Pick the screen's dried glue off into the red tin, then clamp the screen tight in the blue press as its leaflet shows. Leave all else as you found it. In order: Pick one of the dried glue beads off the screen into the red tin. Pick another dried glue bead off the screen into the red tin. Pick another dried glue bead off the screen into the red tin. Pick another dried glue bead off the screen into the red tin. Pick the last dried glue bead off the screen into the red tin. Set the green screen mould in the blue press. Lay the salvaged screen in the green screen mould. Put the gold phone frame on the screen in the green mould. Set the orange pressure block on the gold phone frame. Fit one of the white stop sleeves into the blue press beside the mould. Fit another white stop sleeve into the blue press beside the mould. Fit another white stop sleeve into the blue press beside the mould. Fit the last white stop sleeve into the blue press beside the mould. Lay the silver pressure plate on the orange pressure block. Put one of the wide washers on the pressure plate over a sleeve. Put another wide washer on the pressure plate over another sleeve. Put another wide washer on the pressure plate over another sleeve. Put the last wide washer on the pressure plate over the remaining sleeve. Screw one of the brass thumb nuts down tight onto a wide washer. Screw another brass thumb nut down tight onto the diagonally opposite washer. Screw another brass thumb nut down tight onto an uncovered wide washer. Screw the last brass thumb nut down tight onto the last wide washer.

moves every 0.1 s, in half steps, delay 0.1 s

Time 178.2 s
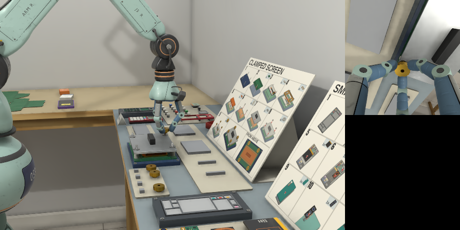C513 R493586564499600500400499494021t500482646i516509646m484509647e433462545

R500502500500592500500
R500500498500614500500t500510496i488493494m512492494
R500500498500618502500t500512495i486492493m514491493
R500502500500620502500t500513494i485491492m516490491
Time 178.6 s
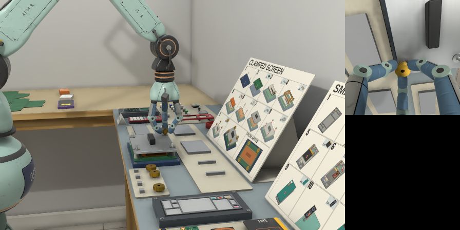C513 R493586564500600500418499557021t500482646i516509646m484509647e434462546

R500502500500618500500
R498500500498618500500
R498500500500618500500
R500502500500618500500
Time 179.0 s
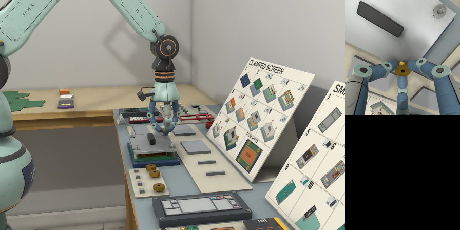C513 R493586564499600500492500600020t500482646i516509646m484509646e434462546

R500500500500620500500
R500500500500618500500
R500502500500620500500
R500502500500620500500
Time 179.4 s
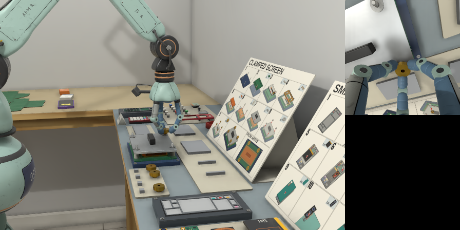C513 R493586564500600500572500569020t500482646i516509646m485509646e434462546

R500500500500618500500
R500500500500618500500
R500502500500616500500
R500502500500620500500i484492491m514490492
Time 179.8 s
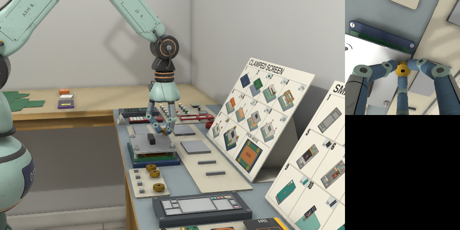C513 R493586564499600500599501489020t500482646i516508646m485509646e434462546

R500500500500620500500
R500502500500620500500
R500502500500618500500
R500500500500618500500
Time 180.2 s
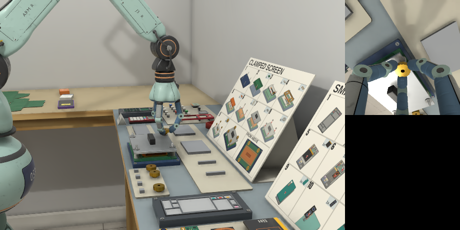C513 R493587564499600500553501416020t500482646i516509646m484509646e434463546

R500502500500618500500
R500502500498618500500
R500500498498618500500
R500500498500618500500
